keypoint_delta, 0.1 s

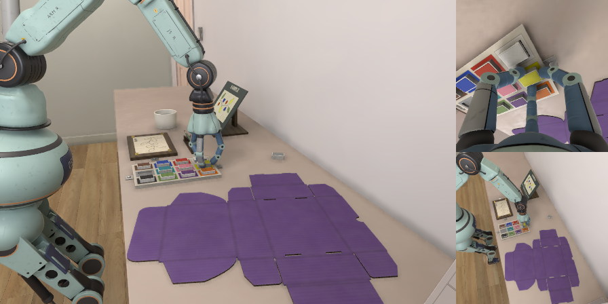R -68 393 973, 1 100 0, 74 -1 -67, 27, tips 0 -22 147, 18 11 146, -20 11 147. Base. Camera 418, 0 35 94, 100 0 0

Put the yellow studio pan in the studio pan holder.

R500501500511500490489500510t500503499i497499499m503497498 B500500500
